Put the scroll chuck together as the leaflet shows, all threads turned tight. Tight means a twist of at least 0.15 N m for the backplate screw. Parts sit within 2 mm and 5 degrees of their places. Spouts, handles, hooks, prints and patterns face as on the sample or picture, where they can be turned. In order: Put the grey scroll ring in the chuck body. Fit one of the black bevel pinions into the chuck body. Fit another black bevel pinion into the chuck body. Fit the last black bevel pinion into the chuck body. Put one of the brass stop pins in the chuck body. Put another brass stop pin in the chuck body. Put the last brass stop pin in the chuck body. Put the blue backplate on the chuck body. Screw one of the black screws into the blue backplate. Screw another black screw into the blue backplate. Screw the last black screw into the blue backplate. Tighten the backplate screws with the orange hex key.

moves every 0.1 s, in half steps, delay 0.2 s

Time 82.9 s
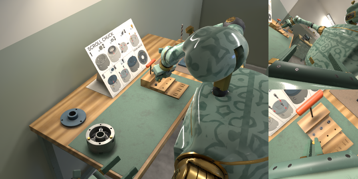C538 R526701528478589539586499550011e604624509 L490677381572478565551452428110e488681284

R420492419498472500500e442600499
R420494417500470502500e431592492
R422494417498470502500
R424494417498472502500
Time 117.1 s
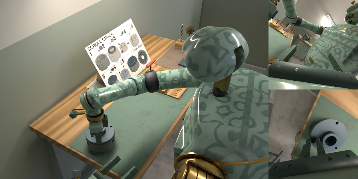C538 R460702427500600500477500597020e516661471 L490677381572478565551452428110e488681284

R500500500500386500500
R500500500500394500500
R500498500500432500500
R502500500500474500500
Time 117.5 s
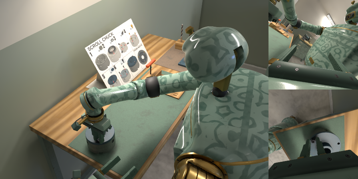C538 R460702427500600499413500549020e517666468 L490677381572478565551452428110e488681283

R502500500
hold
R500498500500508500480
R500500500500546500500e498494502
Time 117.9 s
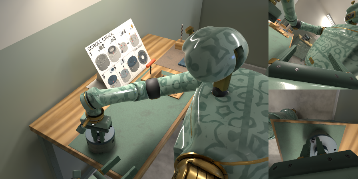C538 R460702427500600499404500530020e517667467 L490677381572478565551452428110e488681283

R500500500502588500500
R500500500502610500500
R500500500500614500500
R500500500500616502500e497482514
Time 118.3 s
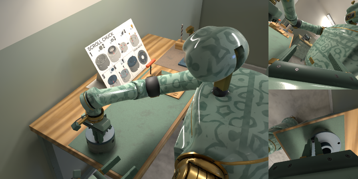C538 R460702427500600500425500566011e517665467 L490677381572478565551452428110e488681284

R500500500500616502500
R500500500500614500500
R500500500500614500500
R500500500500614500500
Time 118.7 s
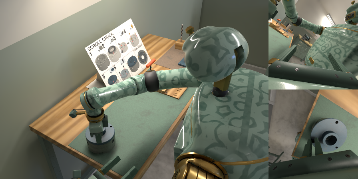C538 R460702427500600500499500600011e516661471 L490677381572478565551452428110e488681284

R500500500502614500500e497482508
R500500500502614500500
R500500500500614500500
R500502500500614502500
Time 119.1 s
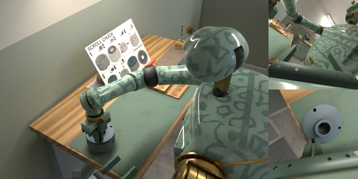C538 R460702427500600500573500568011e515656473 L490677381572478565551452428110e488681284

R500502500502616502500
R500502500502614500500
R500502502500614500500e498482504
R500502502500614500500
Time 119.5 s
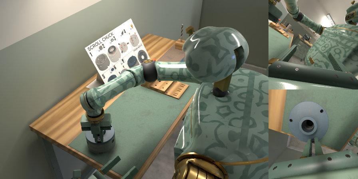C538 R460702427500600500600500491011e514650475 L490677381572478565551452428110e488681283

R500502502500616500500
R500502502500616502500
R500502502502614502500
R500502502502614500500
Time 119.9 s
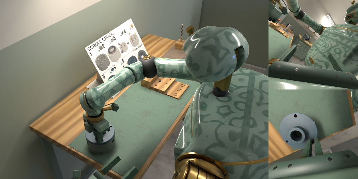C538 R460702427500600500560500420011e513646476 L490677380572478565551452428110e488681284

R500502502500614500500
R500502502500614500500
R500502502502616500500
R500502504502614500500e496480498
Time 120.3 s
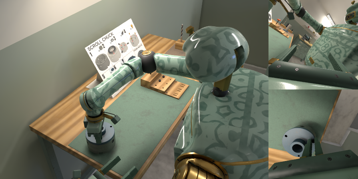C538 R460702426500600500481500402011e512640476 L490677380572478565551452428110e488681284

R500502504502598502500
R500502504500522500500
R500502504500438500510
R500502504500394500509
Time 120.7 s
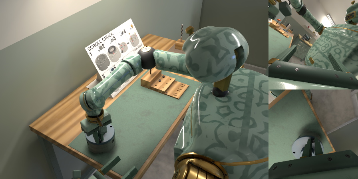C538 R460702426500600500421500439011e511635476 L490677380572478565551452428110e488681284

R502500500500384500500
R502498498500384500500
R500498498500386500500
R500500500500384500500
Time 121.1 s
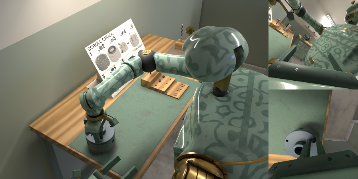C538 R460702427500600500482500402020e512639476 L490677381572478565551452428110e488681284

R500500500500384500500
R502500500500386500500e504532496
R500498498500386500500
R500500498500386500500
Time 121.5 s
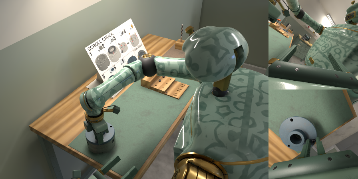C538 R460702427500600500562500421020e513644476 L490677381572478565551452428110e488681284

R500500500500386500500
R502500500500386500500
R502498500500386500500
R502498498500384500500
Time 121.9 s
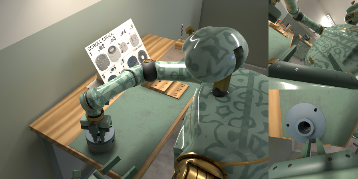C538 R460702427500600500600500492020e514650475 L490677381572478565551452428110e488681283

R500498498500386500500e505528489
R500500500500386500500
R500500500500386500500
R500500500500386500500
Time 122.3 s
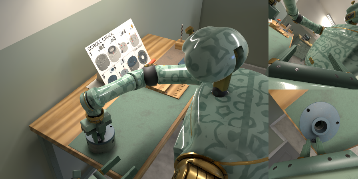C538 R460702427500600500572500569020e514655474 L490677381572478565551452428110e488681283

R502500500500386500500
R502498500500386500500e507526485
R502500498500386500500
R500500498500386500500
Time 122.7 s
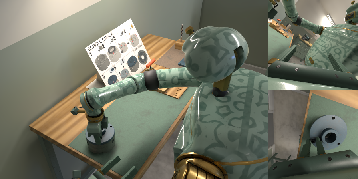C538 R460702427500600500497500600020e515659472 L490677381572478565551452428110e488681283

R500500500500386500500
R500498500500386500500
R500498500500392500500e504524482
R502500500500432500500
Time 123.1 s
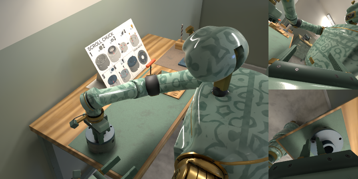C538 R460702427500600500424500565020e516664468 L490677381572478565551452428110e488680284

R502500500500474500500
hold
hold
R500500500500548500480
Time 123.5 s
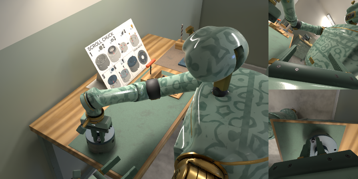C538 R460702427500600500404500529020e517668466 L490677381572478565551452428110e488681284

R500500500500594500500
R500500500500614500500
R500500502500614500500e495480514
R500500502500614500500
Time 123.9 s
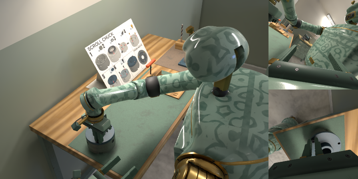C538 R460702427500600500425500566011e517665468 L490677380572478565551452428110e488681284

R502500500502616500500
R502500500502614500500
R502500500500614500500e497482510
R502500500500614500500
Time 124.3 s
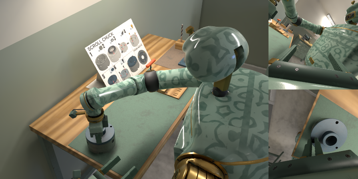C538 R460702427500600500500500600011e516660471 L490677381572478565551452428110e488681284

R502500500500614500500
R502500500500614500500
R502500500502614500500
R502502500502614500500
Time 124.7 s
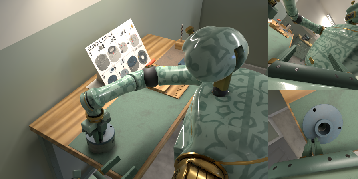C538 R460702427500600500573500568011e515656473 L490677381572478565551452428110e488681284

R500502500500616500500e496482504
R500502500500616500500
R500502500500614500500
R500502500500614500500
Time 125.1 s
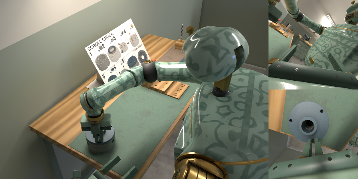C538 R460702427500600500600500491011e514651475 L490677381572478565551452428110e488681284

R500502500502614500500
R500502502502616500500
R500502502500616502500
R500502502500614502500e498484504
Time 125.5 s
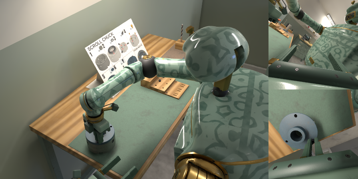C538 R460702427501600500560500420011e513645476 L490677381572478565551452428110e488681284

R500502502502614500500
R500502502502614500500
R500502502502614502500
R500502504502616502500
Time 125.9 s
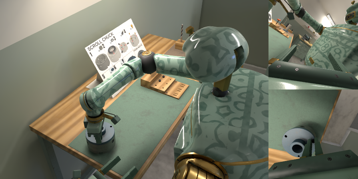C538 R460702426501600500481500402011e512641476 L490677380572478565551452428110e488681283

R500502504500600500500
R500502504500522500500
R500502504500438500510
R500502504500394500509
